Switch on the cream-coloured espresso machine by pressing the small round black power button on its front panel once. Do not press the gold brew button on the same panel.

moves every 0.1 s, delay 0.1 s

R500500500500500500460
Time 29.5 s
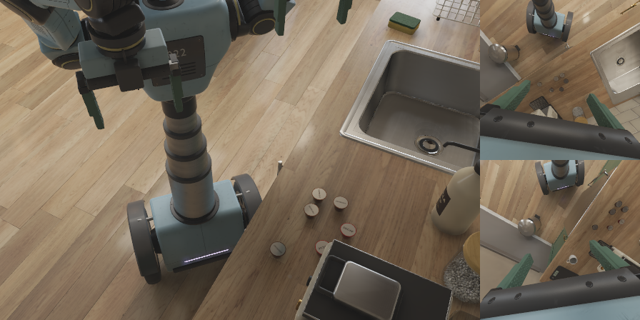C550 R461615368500600500595500530110e414589417 L533611419500600501595500531110e553584485

R503503498499499499460
R507507495497498496460e490501496
R512514491494497493460e481503492
R517520487491496489460e476506488
R522523485489494487460e474509486
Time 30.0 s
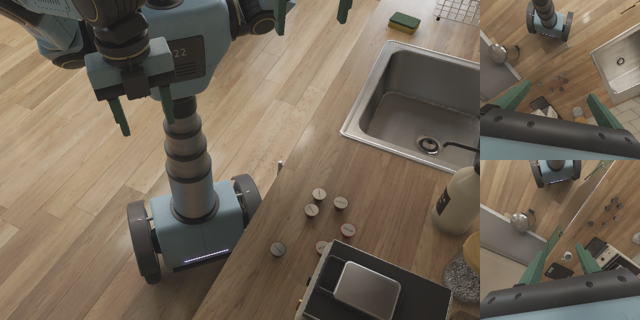C550 R466620365508599493594494533051e410590415 L533611419500600501595500531110e553584485

R523523485489494487460e477509487
R523523484489494487470e480508490
R523523484489494486500e483508491
R523522485489494486500
R523523484489494487500
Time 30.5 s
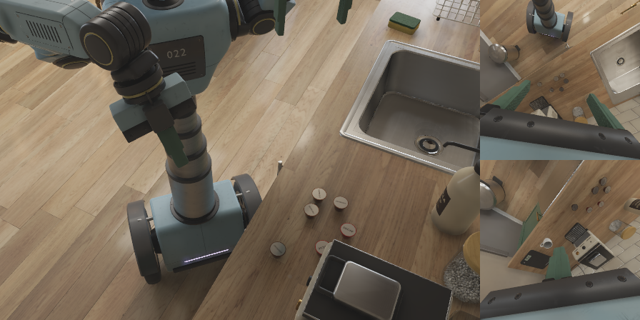C550 R478632356534591476586480546000e398595409 L533611419500600501595500531110e553584485

R523523484488494487500
R523522485488494487500
R522522485489494487500
R522522485489494486500
R522522485489494486500
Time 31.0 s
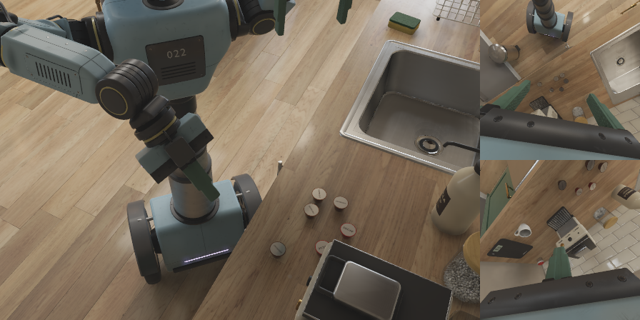C550 R491645348558573464574471561000e393602403 L533611420500600501595500531110e553584485

R522521486489494487500
R522520486489494487500e508512491
R521520487489494487500
R517517489491495489500
R512511493494496492500
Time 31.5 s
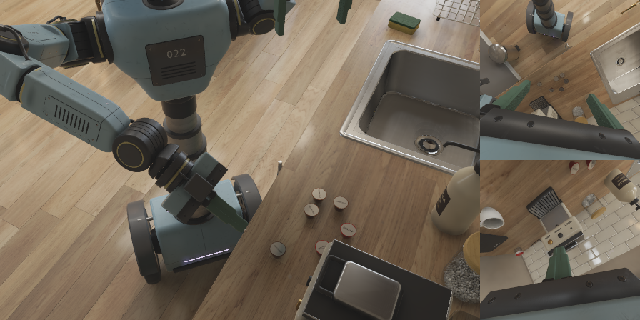C550 R503656341577549459559469574000e396609397 L533611419500600501595500531110e553584485

R506505496496498496500
R502501498
hold
hold
R500501499
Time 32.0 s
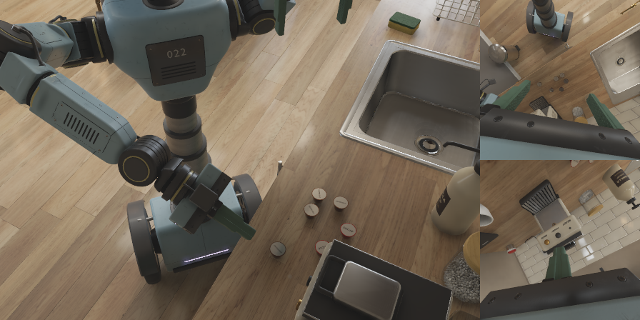C550 R505658339581542459555469578000e401609397 L533611420500600501595500531110e553584485

R505506496
R511513493
R519519487
R526523483
R528523481500500499500
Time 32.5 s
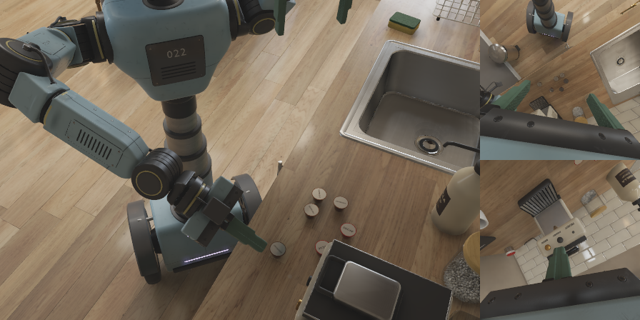C550 R512664335581543459555469577000e405616394 L533611420500600501595500531110e553584485

R529520481
R526512483
R521506487
R517501491
R513501493
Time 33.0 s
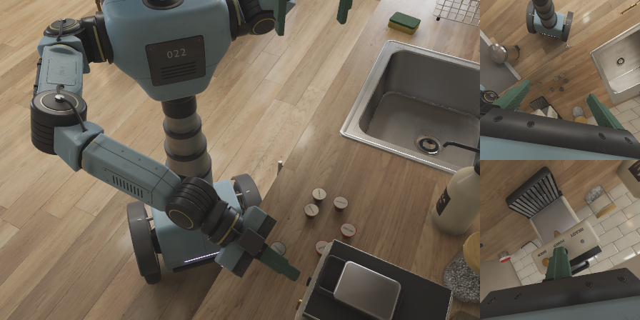C550 R526672326581543460555469577000e419642388 L533611419500600501595500531110e553584485

R509500495
R507500496
hold
hold
hold
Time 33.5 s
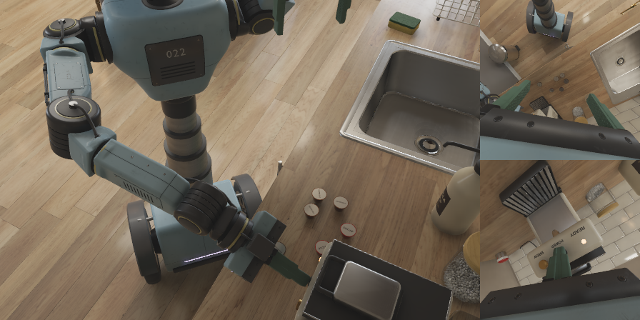C550 R528673325581542459555469577000e423645389 L533610420500600501595500531110e553584485

hold
R493498505
R482496511
R467491517e464456500
R457485523500500500540e461440509
R453480524500500501540e466434519
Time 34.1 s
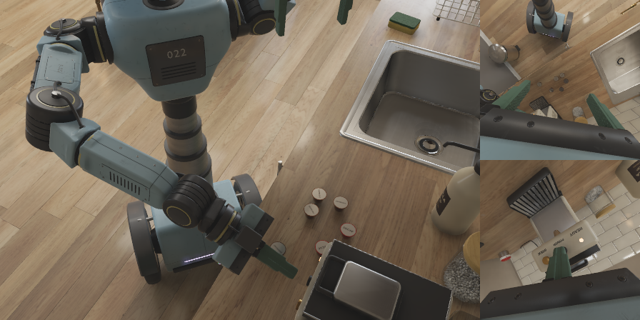C550 R521671329581542459555469578000e413634388 L533611419500600501595500531110e553584485

R455479524501500501540e473439525
R465482518501500500540e477458521
R477487513501500500540e481478513
R488494507501500500540
R497498502500500501540
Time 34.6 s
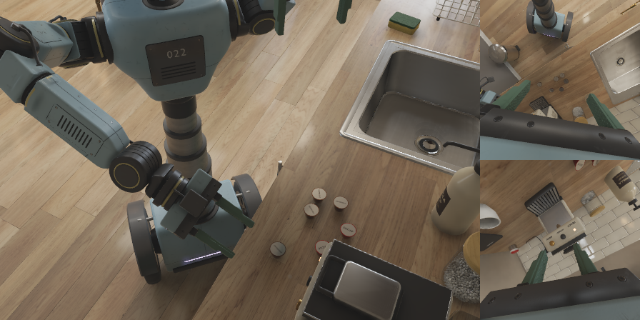C550 R500660339581542459555469577058e399607398 L533611420500600501595500531110e553585485

R501500501500500501538
hold
R500500500
hold
hold
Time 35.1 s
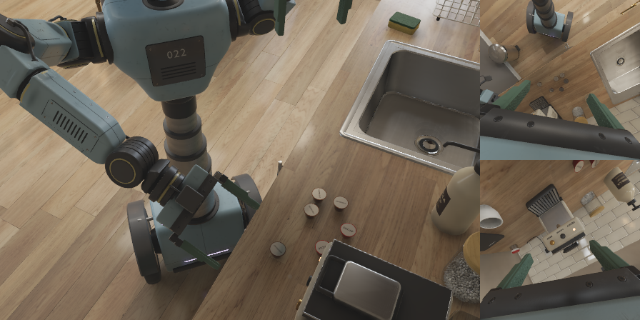C550 R500660340581543459556469577110e398607399 L533611419500600501595500531110e553585485

hold
hold
hold
hold
hold
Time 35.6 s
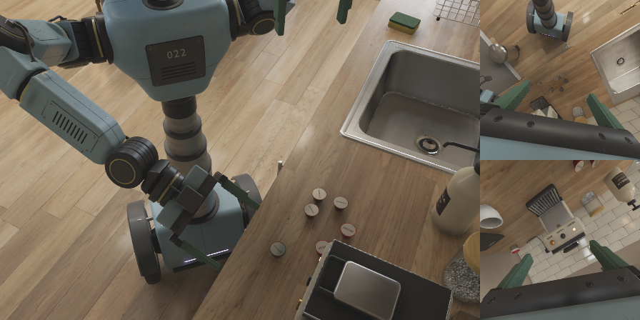C550 R500660339581543459556469577110e398607399 L533611419500600501595500531110e553585485

hold
hold
hold
hold
hold
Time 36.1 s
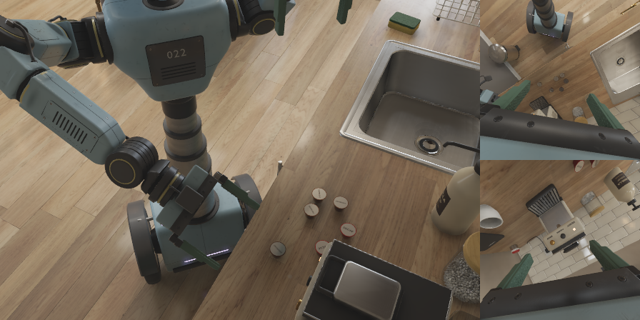C550 R500660339581543459556469577110e398607399 L533611419500600501595500531110e553585485

done
